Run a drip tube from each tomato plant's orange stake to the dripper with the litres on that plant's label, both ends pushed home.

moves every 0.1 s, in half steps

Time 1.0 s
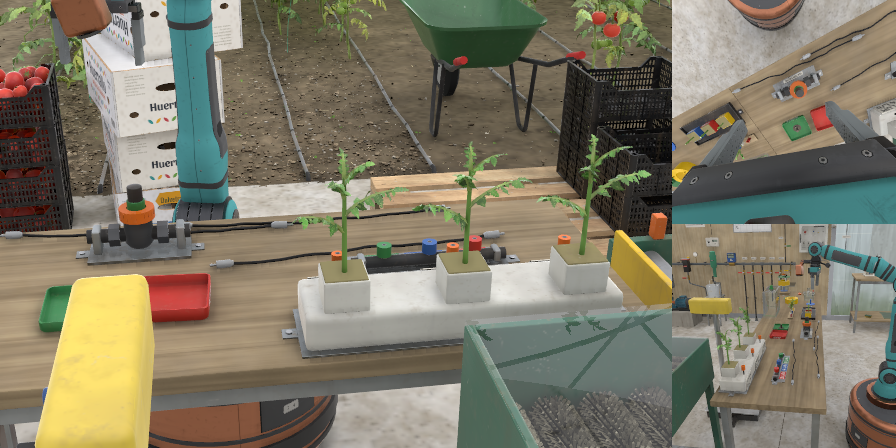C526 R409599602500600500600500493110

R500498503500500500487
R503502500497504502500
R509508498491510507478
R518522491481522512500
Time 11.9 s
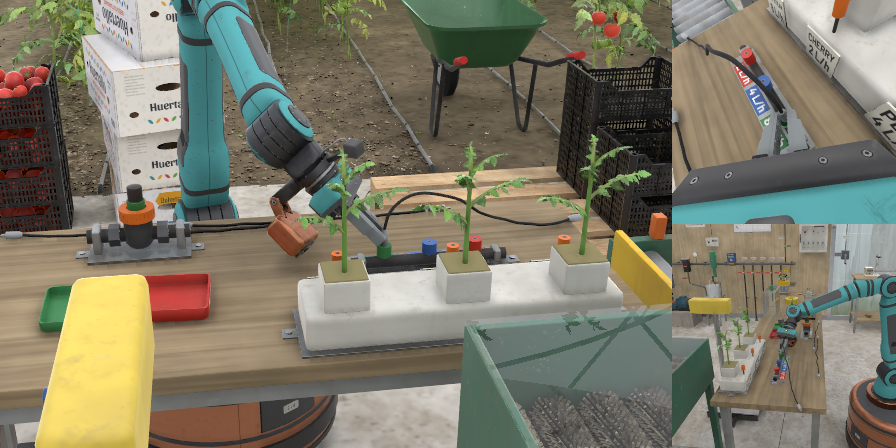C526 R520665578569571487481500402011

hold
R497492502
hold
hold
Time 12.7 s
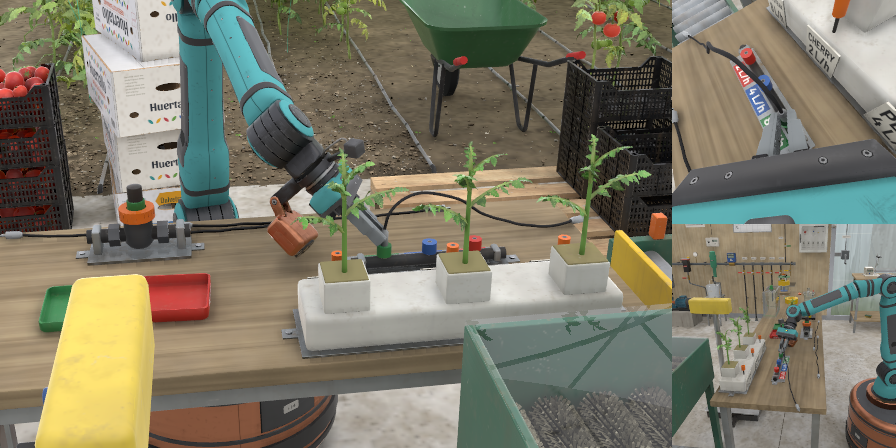C526 R520665578569571487481500402011

hold
hold
hold
hold
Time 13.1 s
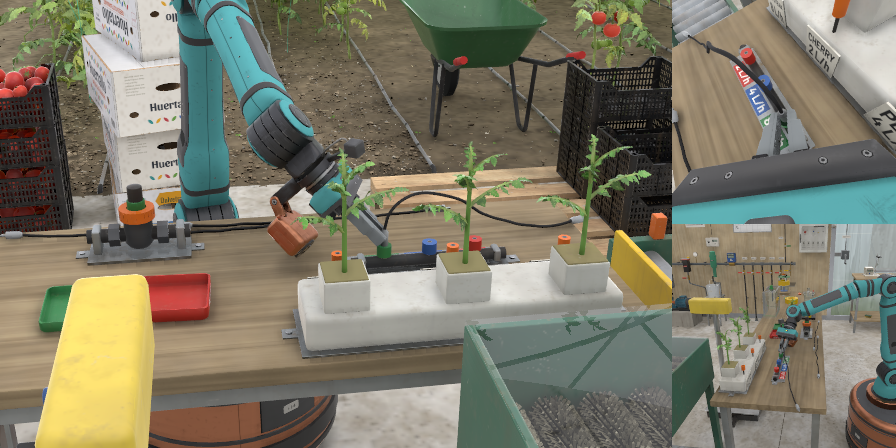C526 R520665578569571487481500402011

hold
hold
hold
hold
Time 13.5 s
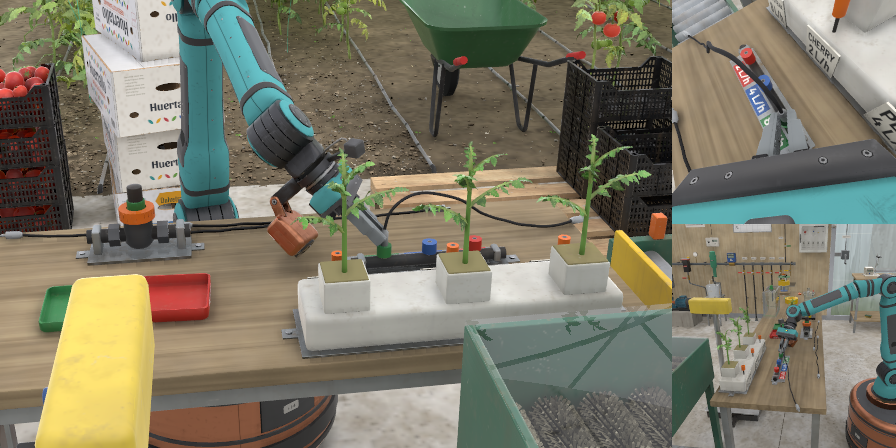C526 R520665578569571486481500402011

hold
hold
hold
hold
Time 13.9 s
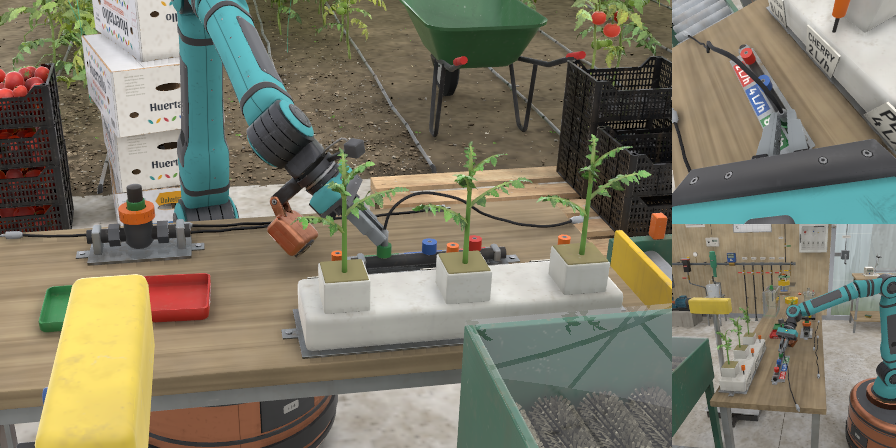C526 R520665578569571486481500402011

hold
R497494502500498497512
R497496502
R492496503
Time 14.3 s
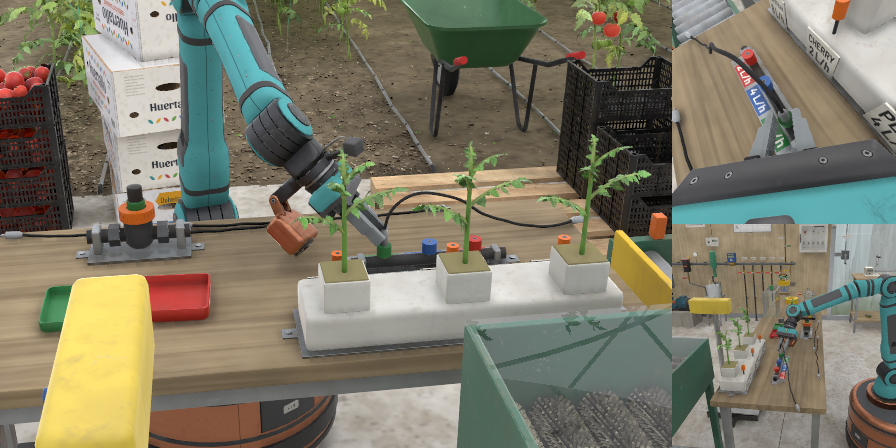C526 R520664578570571487482500402023

R488492504500500500500
R478478507497498502500
R471468508491492505500
R467464510481478508500
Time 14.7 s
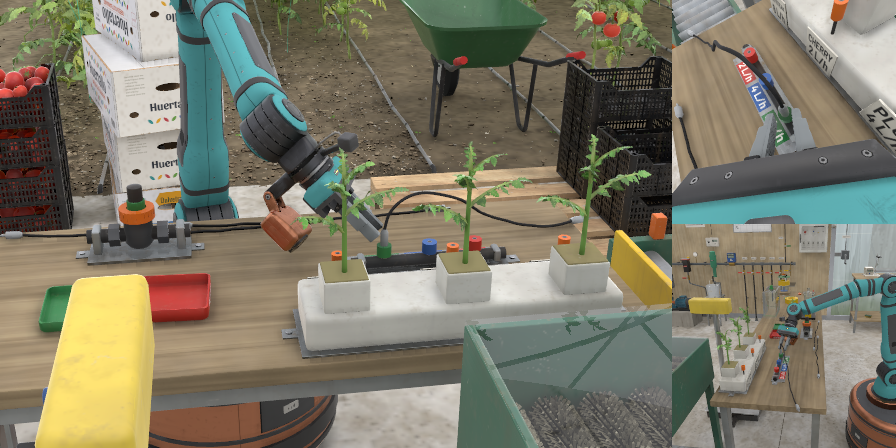C526 R517662579569571487483498401023

R469468509467466513509
R475476510454450518500
R482484509443436521500
R487490510438428525500
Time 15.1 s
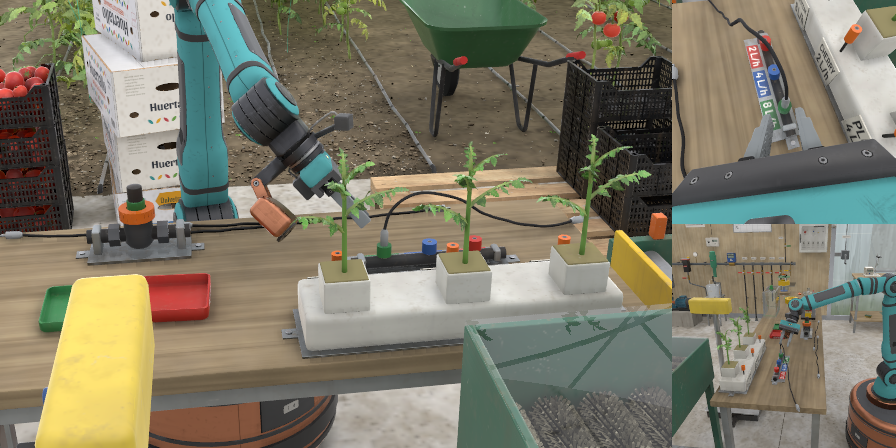C526 R513658580566574487511474404032

R490492510437424526500
R490490510437422526500
R492490509438420525500
R496490511441418525500
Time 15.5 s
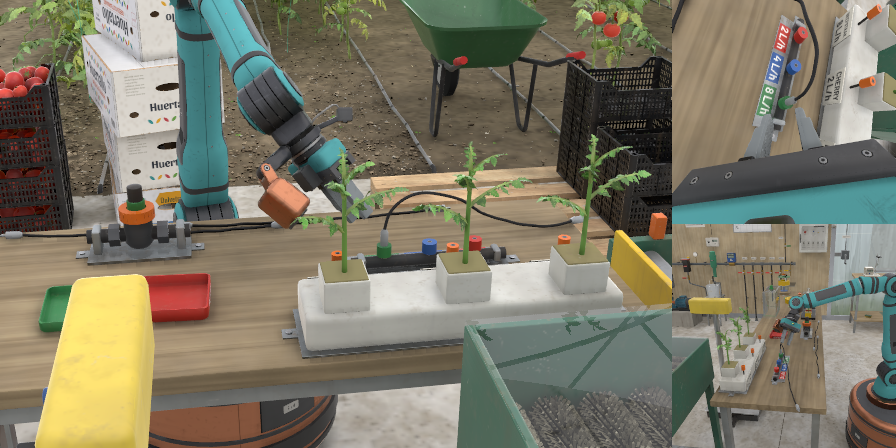C526 R511657581560579488556448436032

R505492516444418523500
R526494528450420521500
R549496540454424518500
R579498555459428516500
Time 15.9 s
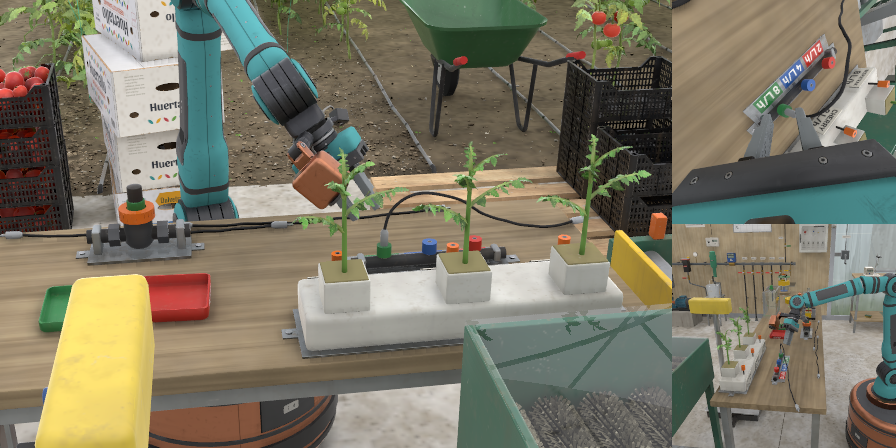C526 R515656585554583490582445487032

R602498566464430513500
R615498573467430510500
R619500575469432509500
R621500578471432508500
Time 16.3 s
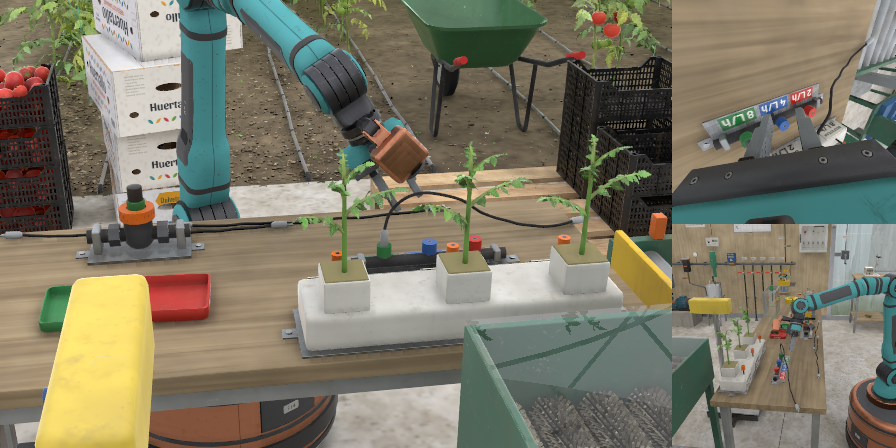C526 R534656596551586494582453534032

R623500577472430506500
R626502571472428504500
R629504565474424500500
R633504557474420495500
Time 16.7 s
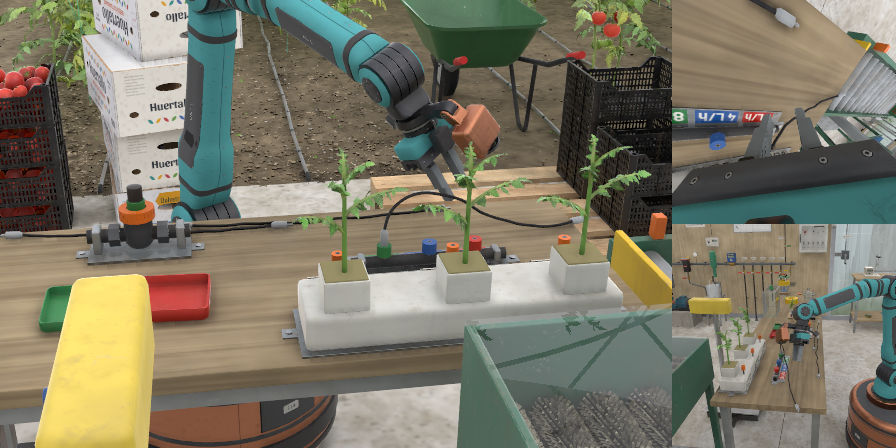C526 R555657609549587501560465572032

R636504549475416491500
R640504540475412487500
R642504536475410484500
R641504535474408480500
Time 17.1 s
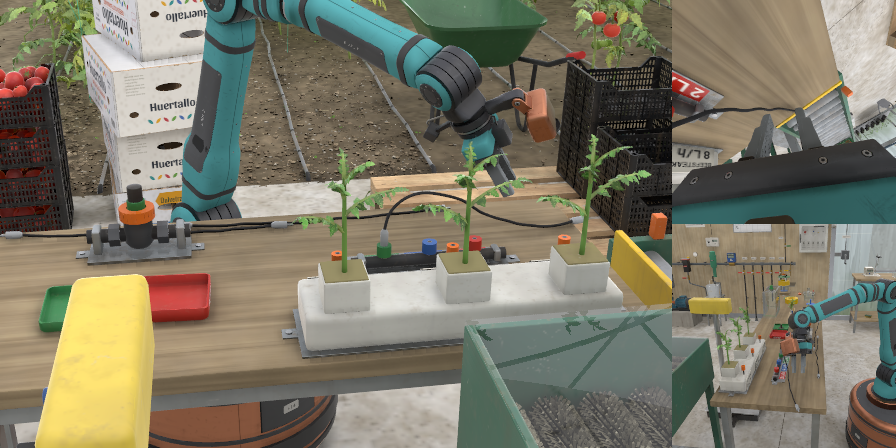C526 R579658616550585513514477596032

R640506533475410474500
R627512530478420474500
R608518525480432475500
R580526519485450481500
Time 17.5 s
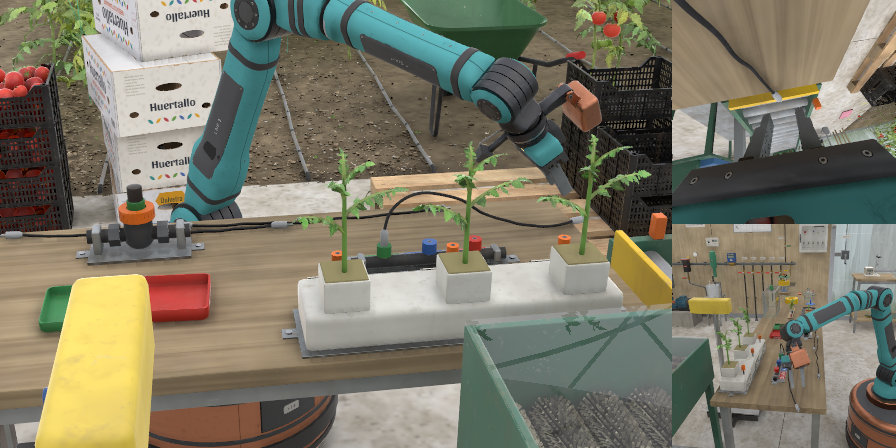C526 R602660621552581526464493593032

R553530512491466485500
R529528508495482491500
R511522504
hold
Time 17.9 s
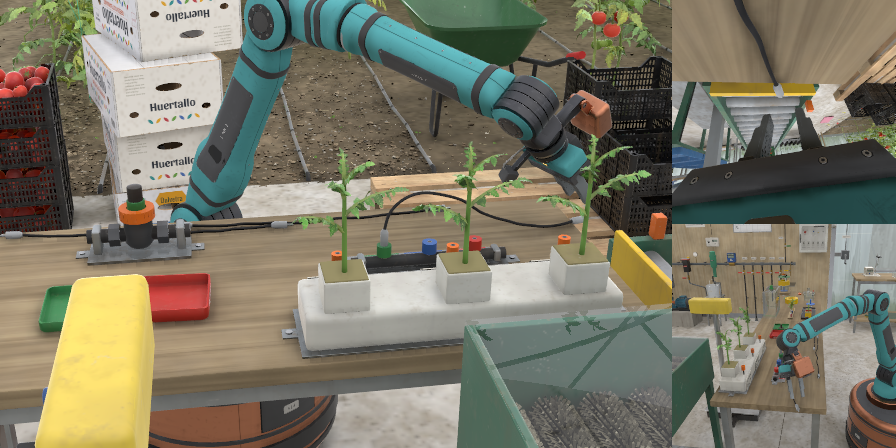C526 R609666623553579531449500586032

hold
hold
R500498503
hold
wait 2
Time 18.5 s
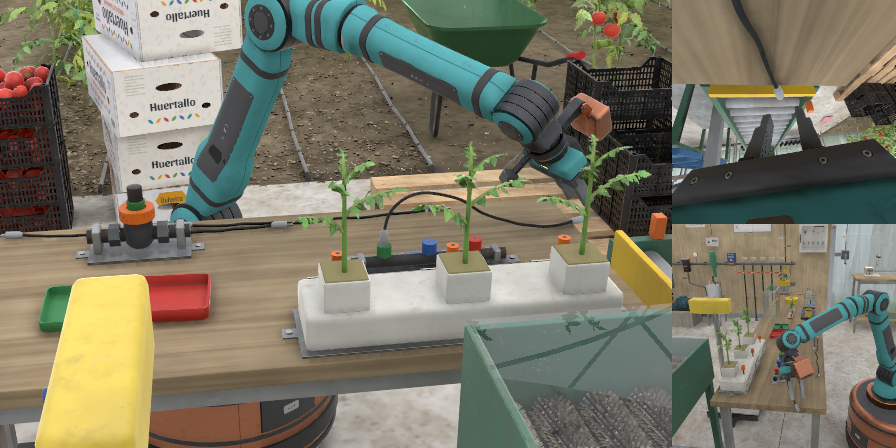C526 R609667623553579531450500586032

R498504501
R498512501498500501500
R497528500
R497538500
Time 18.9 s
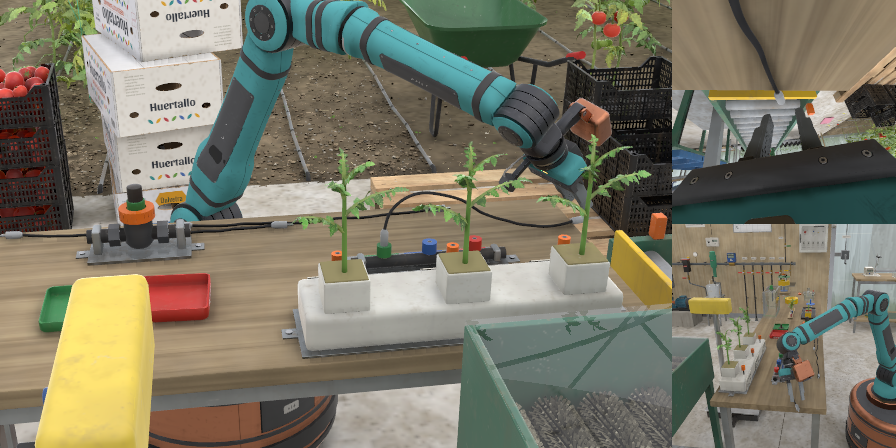C526 R609670623552580531449500586032

R497540500498500501500
R498534501
R498522504
R498512501
